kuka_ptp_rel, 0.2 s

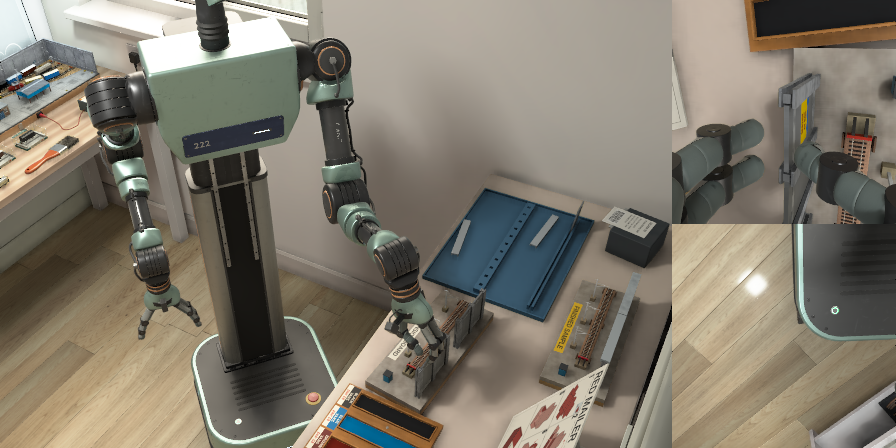R joints -49 1 107 0 -58 -90, 99 -241 670, 0 0 -100, -1 100 0, 126, tips 0 -75 146, 12 74 147, -12 74 147. L joints 26 -4 84 -13 -94 30, 611 252 918, 27 17 -95, -80 -50 -32, 17, tips 0 15 144, 12 -20 148, -12 -19 148. Torso joints 782. Base. Camera 1552 -222 2139, -73 23 -64, 33 94 -4

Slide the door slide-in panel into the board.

L: PTP_REL {A1 0.07, A2 0.10, A3 0.46, A4 0.09, A5 -0.51, A6 -0.13}
L: GRIP(29.4)
L: SET_thumb({thumb_x 0.0, thumb_y 1.4, thumb_z 0.7})
L: SET_index({index_x 0.0, index_y 0.9, index_z -0.4})
